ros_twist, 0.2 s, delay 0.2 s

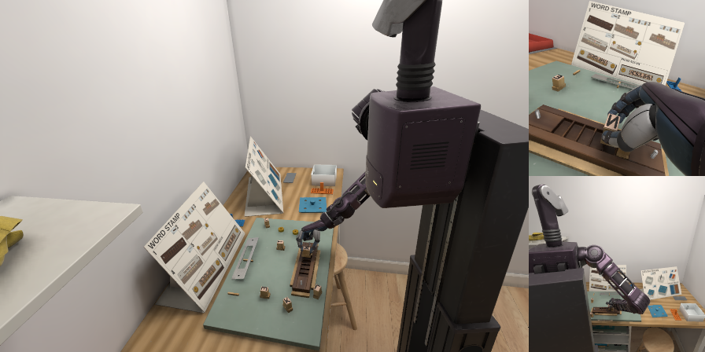R 260 -246 87, 29 43 -85, 93 -33 15, 19, tips 13 22 104, 20 53 105, 5 55 105, -8 35 47, -18 35 43. Base. Camera 324 617 835, 6 -89 -45, -99 -1 -11

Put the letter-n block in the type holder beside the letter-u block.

twist: {linear: {x: 0.000, y: 0.000, z: 0.000}, angular: {x: 0.00, y: 0.00, z: 0.00}}
gripper: {position: 0.004}
thumb: {thumb_x: 0.000, thumb_y: 0.000, thumb_z: 0.000}
index: {index_x: 0.000, index_y: 0.000, index_z: 0.000}
middle: {middle_x: 0.000, middle_y: 0.000, middle_z: 0.000}
ring: {ring_x: 0.000, ring_y: 0.000, ring_z: 0.000}
little: {little_x: 0.000, little_y: 0.000, little_z: 0.000}
cmd_vel: {linear: {x: 0.000, y: 0.000}, angular: {z: 0.00}}
